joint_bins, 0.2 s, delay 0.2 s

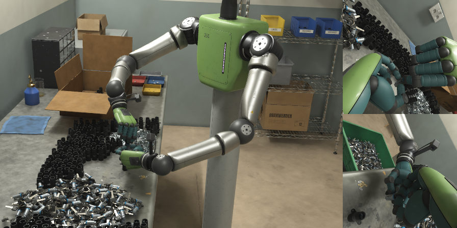R joints 60 23 -72 80 84 -48 -49, 580 42 136, 23 14 -96, -1 99 14, 0, tips 18 37 106, 19 52 108, 7 45 63, -10 43 56, -22 42 51. L joints 35 18 -34 54 117 -67 -1, 569 36 120, -49 -87 -6, -86 47 20, 4, tips 18 -33 106, 19 -59 107, 7 -45 63, -10 -43 56, -22 -42 50. Camera 1420 1349 865, -59 -73 -36, -79 61 4

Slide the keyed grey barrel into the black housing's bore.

125 135 126 136 120 132 129 0 128 128 128 128 128 128 128 128 128 128 128 128 128 128 128 130 136 132 129 130 119 132 37 128 127 128 128 128 128 128 128 131 128 129 132 129 129 130
